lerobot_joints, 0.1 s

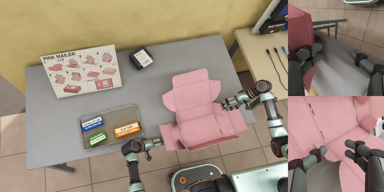R joints 16 8 86 53 -106 -68, 476 -127 911, -12 69 -72, 23 72 65, 34, tips 0 -26 145, 12 25 146, -12 25 146. L joints -14 42 92 87 -74 -99, 372 303 840, 11 -69 -72, 1 72 -69, 56, tips 0 37 145, 12 -36 147, -12 -36 147. Torso joints 788. Base. Camera 145 444 2185, 37 -9 -93, -21 -98 1
{"right_j1.pos": 16.3, "right_j2.pos": 7.8, "right_j3.pos": 86.2, "right_j4.pos": 53.1, "right_j5.pos": -106.2, "right_j6.pos": -68.3, "right_grip.pos": 27, "right_thumb_x.pos": 0.0, "right_thumb_y.pos": -26.2, "right_thumb_z.pos": 145.3, "right_index_x.pos": 11.5, "right_index_y.pos": 25.2, "right_index_z.pos": 146.5, "right_middle_x.pos": -11.5, "right_middle_y.pos": 25.3, "right_middle_z.pos": 146.2, "left_j1.pos": -14.1, "left_j2.pos": 41.9, "left_j3.pos": 92.1, "left_j4.pos": 87.1, "left_j5.pos": -73.6, "left_j6.pos": -98.8, "left_grip.pos": 44, "left_thumb_x.pos": 0.0, "left_thumb_y.pos": 36.7, "left_thumb_z.pos": 145.2, "left_index_x.pos": 11.5, "left_index_y.pos": -35.9, "left_index_z.pos": 146.7, "left_middle_x.pos": -11.5, "left_middle_y.pos": -35.9, "left_middle_z.pos": 146.9, "t1.pos": 788.2, "forward.pos": 0.0, "left.pos": 0.0, "turn_left.pos": 0.0}

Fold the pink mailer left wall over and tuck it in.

{"right_j1.pos": 19.1, "right_j2.pos": 6.9, "right_j3.pos": 84.0, "right_j4.pos": 49.4, "right_j5.pos": -108.3, "right_j6.pos": -78.4, "right_grip.pos": 27, "right_thumb_x.pos": 0.0, "right_thumb_y.pos": -26.6, "right_thumb_z.pos": 145.0, "right_index_x.pos": 11.5, "right_index_y.pos": 24.8, "right_index_z.pos": 146.4, "right_middle_x.pos": -11.5, "right_middle_y.pos": 25.5, "right_middle_z.pos": 146.2, "left_j1.pos": -14.2, "left_j2.pos": 41.9, "left_j3.pos": 92.1, "left_j4.pos": 87.1, "left_j5.pos": -73.6, "left_j6.pos": -98.9, "left_grip.pos": 44, "left_thumb_x.pos": 0.0, "left_thumb_y.pos": 36.8, "left_thumb_z.pos": 145.2, "left_index_x.pos": 11.5, "left_index_y.pos": -35.3, "left_index_z.pos": 146.6, "left_middle_x.pos": -11.5, "left_middle_y.pos": -36.3, "left_middle_z.pos": 146.6, "t1.pos": 788.2, "forward.pos": 0.1, "left.pos": 0.0, "turn_left.pos": 0.0}
